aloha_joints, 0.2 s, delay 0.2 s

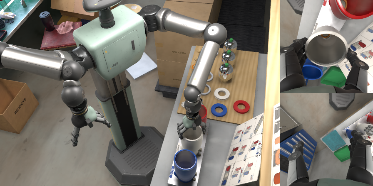R joints -2 135 22 124 -73 46 51, 384 -352 1367, -1 0 -100, 0 100 0, 126, tips 0 -75 145, 23 74 147, 0 74 147, -23 74 147. L joints 97 19 -123 98 -59 3 45, 502 96 1011, 0 -1 -100, 55 84 -1, 106, tips 0 62 145, 23 -56 147, 0 -61 147, -23 -57 147. Torso joints 923. Base. Camera 1048 -481 2300, -56 32 -76, 62 78 -12
[1.701, 0.337, -2.140, 1.716, -1.028, 0.049, 0.780, 0.84, 0.000, 0.062, 0.145, 0.023, -0.056, 0.147, 0.000, -0.061, 0.147, -0.023, -0.057, 0.147, -0.031, 2.358, 0.380, 2.168, -1.282, 0.803, 0.889, 1.00, 0.000, -0.075, 0.145, 0.023, 0.074, 0.147, 0.000, 0.074, 0.147, -0.023, 0.074, 0.147, 0.923, 0.000, 0.000, 0.000]

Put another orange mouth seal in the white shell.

[1.682, 0.333, -2.147, 1.703, -1.017, 0.036, 0.772, 0.72, 0.000, 0.030, 0.145, 0.023, -0.042, 0.147, 0.000, -0.039, 0.149, -0.023, -0.042, 0.148, -0.030, 2.358, 0.381, 2.169, -1.282, 0.802, 0.890, 1.00, 0.000, -0.075, 0.145, 0.023, 0.074, 0.147, 0.000, 0.074, 0.147, -0.023, 0.074, 0.147, 0.923, 0.000, 0.000, 0.000]
